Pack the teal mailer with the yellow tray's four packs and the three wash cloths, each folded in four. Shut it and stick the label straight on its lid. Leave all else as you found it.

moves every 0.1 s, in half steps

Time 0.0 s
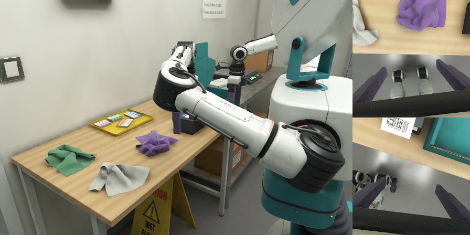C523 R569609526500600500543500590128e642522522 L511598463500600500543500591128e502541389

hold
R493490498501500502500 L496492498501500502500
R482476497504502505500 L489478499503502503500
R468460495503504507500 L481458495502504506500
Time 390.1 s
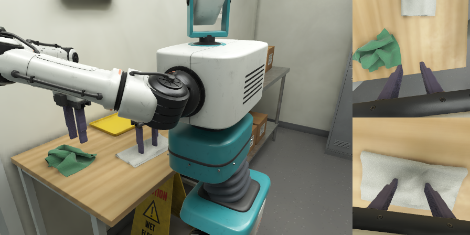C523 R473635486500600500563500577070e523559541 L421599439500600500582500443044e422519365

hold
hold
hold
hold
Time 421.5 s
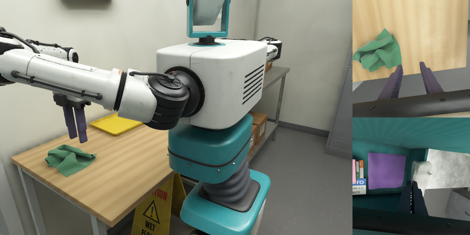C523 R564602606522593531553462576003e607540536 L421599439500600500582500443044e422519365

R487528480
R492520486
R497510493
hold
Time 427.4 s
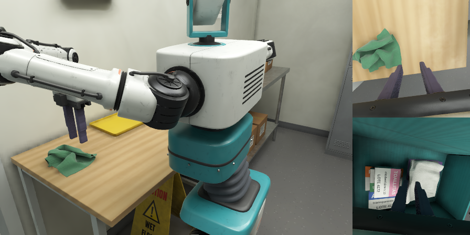C523 R549624584524591534551458575018e602542539 L421599439500600500582500443044e422519365

R494468492
R495460491498500501500
R497456493495500504500
R499456498491500505500
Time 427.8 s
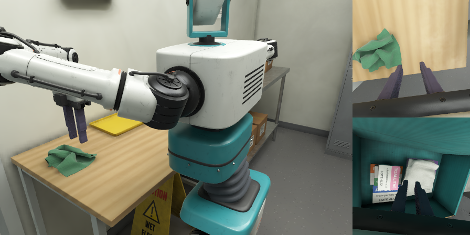C523 R548616582522592533552460575018e604541538 L421599439500600500582500443044e422519365

R501456502489500506500
R501456502488500507500
R501456502489500509500
R501456502491502508500
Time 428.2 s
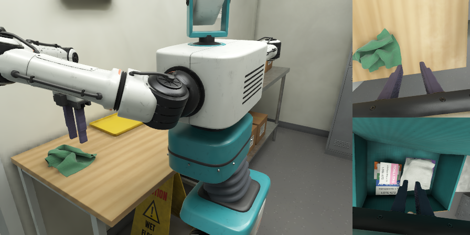C523 R548605583516596524554471579018e606539536 L421599439500600500582500443044e422519365

R500456500489500506500
R500456500489500506500
R500464500493500503500
R502476499494500502500e498508504
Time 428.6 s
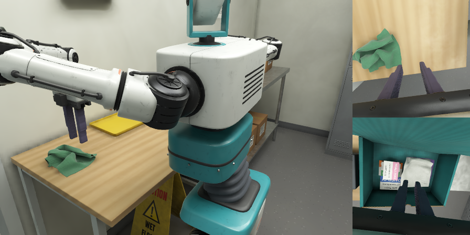C523 R548597583512598518555478580018e606539536 L421599439500600500582500443044e422519365

R500488500
hold
hold
hold
R489492486494500505500
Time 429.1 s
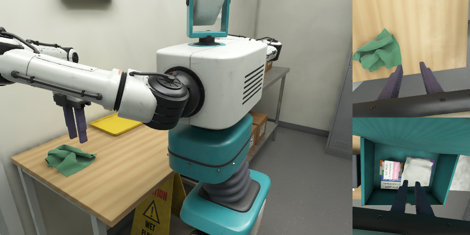C523 R548596583512598517555479581018e606540536 L421599439500600500582500443044e422519365

R477482468489500509500
R463472448483500511500 L497500497
R452468434480500513503 L496500495
R446476426483498511500 L496502495
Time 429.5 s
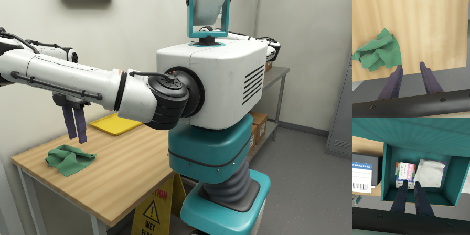C523 R542591574505600507557491582018e604540538 L421599439500600500582500443044e422519364

R445486421488496507504 L495502494
R445494421 L495502494
R446498423497498503500 L496500495
R447502424498496501500
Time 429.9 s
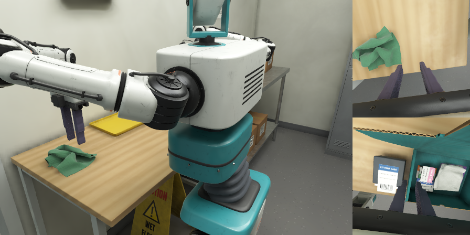C523 R530588557500600501555499583022e599541541 L420599437500600500582500443044e422520363

R447502424497496500504
R444502424497496500500
R444502424498496501500
R447504424500494500500e436498523 L497502497e500500500
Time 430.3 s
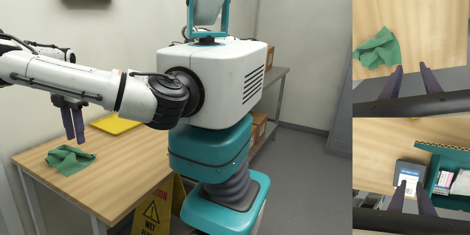C523 R517589540500600500553500585026e588542547 L419599437500600500582500443044e422520363

R446504426500490500504 L496502495e500500497
R441506429498484501500 L492502493e501500492
R437510435498478501500 L490502490
R439510444498472501500 L490502490
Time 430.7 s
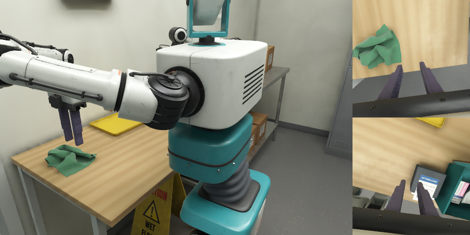C523 R503590523500600501542499591030e570542551 L418600436500600500582500443044e422520362

R443512451498468501500 L491504489
R446512459498468501500 L492504491
R448512464500468500503 L495502494
R452512469500466500500
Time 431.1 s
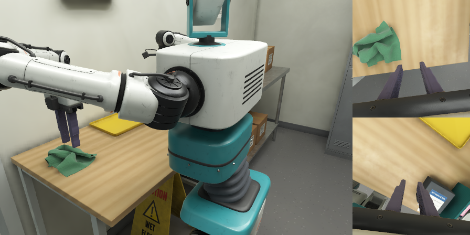C523 R491593513500600500519500598030e552543552 L416600434500600500582500443044e422521360

R453514471498466501500
R455514472498468501500
R456512471500468500500
R453510471501466502500
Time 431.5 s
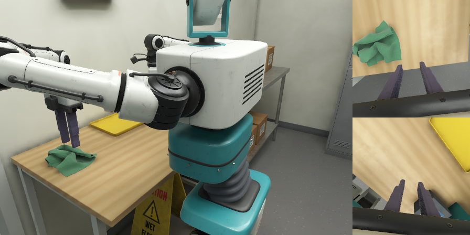C523 R481596507501600500493500600033e540545549 L416600434500600500582500443044e422521360

R453512471500466503500
R455512472498468501500e452498482
R455512472500468500500
R453512471501466502500
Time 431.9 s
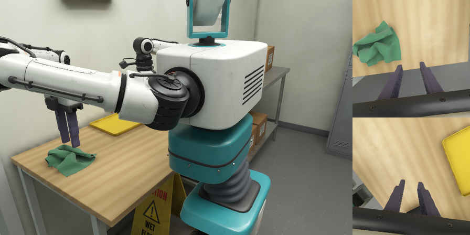C523 R471598502501600500471500596033e529545545 L416600434500600500582500443044e422521360

R455512469501466502503
R456512471498468501500 L499500498
R455514472498468501500 L496500498
R455514472501466502500 L493502495
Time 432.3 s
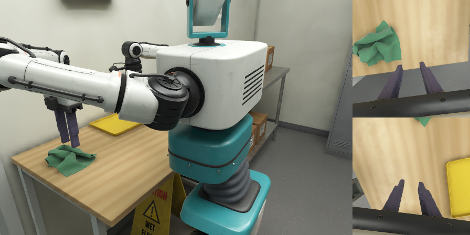C523 R460601495501600500445501583036e518547540 L416600434500600500582500443044e422521360

R453514471501466502500 L494504492
R453516474500468500500 L492504491
R453518476500468500500 L494504492
R453520476500468503500 L492502493
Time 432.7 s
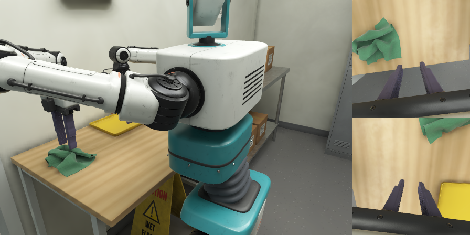C523 R450605489501600500425501566036e509548533 L414601432500600500582500443044e422522358

R452520475500468503500 L493502495
R453522476500466500500 L495504494
R453526476500466500500 L494504492
R451528478500468503500 L493504495
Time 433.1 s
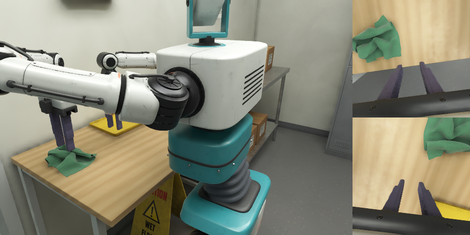C523 R439610483501600500411501545036e501550525 L413602431500600500582500443044e423522357

R451528480500468503500 L495502497
R451528480500466503500 L497502497
R452528479501466502500 L497502497
R452528479501468502500 L497502497
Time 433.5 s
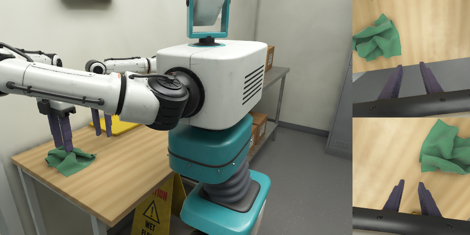C523 R428616479500600500402500521036e494552515 L412602430500600500582500443044e423523357

R451528480500468500500 L496502498
R451528480498466501500 L496502498
R454528481500468503500 L497502497
R462522484501474502500 L497502497
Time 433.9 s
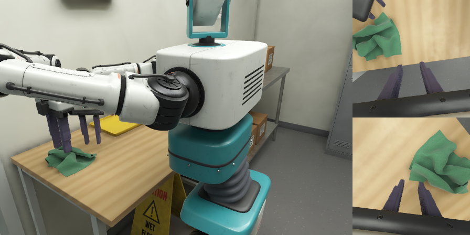C523 R419622475501600499400501499036e488553502 L411602429500600500582500443044e423523356

R473514488501480502500
R485508494
L500500500
R498500501
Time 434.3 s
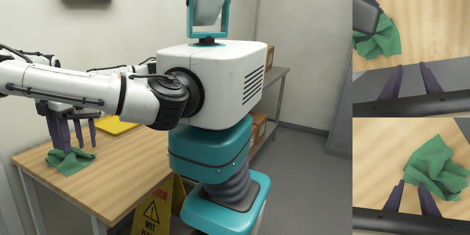C523 R414625473500600500401500487036e486553495 L411603429500600500582500443044e423523356

hold
R500500500
R501506502500502500500
R503514503500504500500
R504522502500506500500
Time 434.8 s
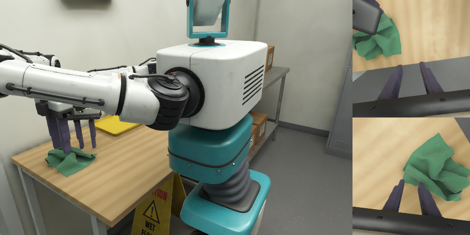C523 R414625473500600500401500489036e486554496 L411603429500600500582500443044e423523356

R507528502500508500500e502508506
R505528503500508500500
R504526502500506500500
R503524500
